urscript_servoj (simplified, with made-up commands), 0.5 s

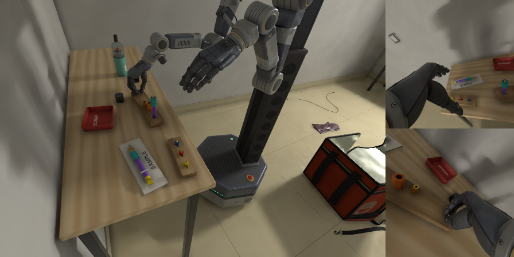R joints -27 26 7 68 -4 -56 2, 569 -2 823, 2 1 -100, 95 32 2, 2, tips 16 38 124, 23 54 125, 6 58 125, -9 40 62, -21 39 56. L joints 33 -1 -1 141 9 -87 11, 377 331 1044, 34 -7 -94, -78 -58 -24, 96, tips 15 12 123, 21 -106 124, 4 -106 125, -13 -107 122, -28 -104 102. Torso joints 644. Base. Camera 509 840 1323, -19 -73 -66, -98 19 7
right: servoj([-0.4625, 0.4587, 0.1182, 1.1856, -0.0727, -0.9776, 0.0385])
right: rq_move(249)
right: set_thumb([0.016, 0.038, 0.124])
right: set_index([0.023, 0.054, 0.125])
right: set_middle([0.006, 0.058, 0.125])
right: set_ring([-0.009, 0.040, 0.062])
right: set_little([-0.021, 0.039, 0.056])
left: servoj([0.5765, -0.0259, -0.0124, 2.4614, 0.1521, -1.5177, 0.1956])
left: rq_move(0)
left: set_thumb([0.015, 0.012, 0.123])
left: set_index([0.021, -0.106, 0.124])
left: set_middle([0.004, -0.106, 0.125])
left: set_ring([-0.013, -0.107, 0.122])
left: set_little([-0.028, -0.104, 0.102])
set_torso([0.644])
set_base([0.000, 0.000, 0.0000])

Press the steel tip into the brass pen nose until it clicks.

right: servoj([-0.4560, 0.4642, 0.1157, 1.2110, -0.0555, -1.0084, 0.0106])
right: rq_move(255)
right: set_thumb([0.016, 0.048, 0.121])
right: set_index([0.023, 0.051, 0.124])
right: set_middle([0.006, 0.052, 0.123])
right: set_ring([-0.010, 0.041, 0.058])
right: set_little([-0.021, 0.041, 0.052])
left: servoj([0.5768, -0.0260, -0.0121, 2.4622, 0.1527, -1.5183, 0.1953])
